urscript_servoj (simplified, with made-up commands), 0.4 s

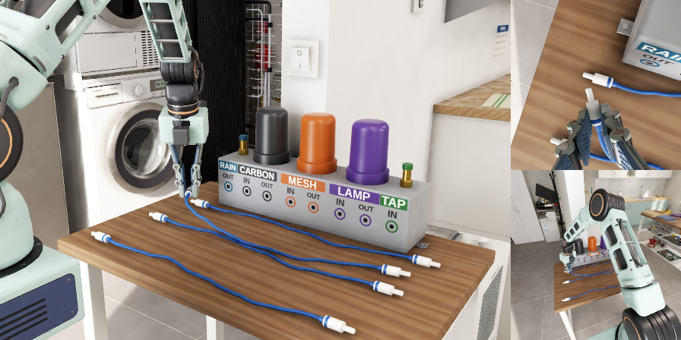R joints 0 43 23 94 -20 36 -2, 591 180 824, 16 11 -98, 54 -84 -1, 14. Torso joints 299. Base. Camera -241 -600 1209, 78 56 -29, 58 -81 0
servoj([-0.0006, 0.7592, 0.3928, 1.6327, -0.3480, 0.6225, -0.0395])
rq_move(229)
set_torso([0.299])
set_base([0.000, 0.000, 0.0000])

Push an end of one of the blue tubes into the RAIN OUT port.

servoj([-0.1271, 0.7377, 0.2018, 1.6149, -0.2836, 0.6220, 0.3613])
rq_move(255)
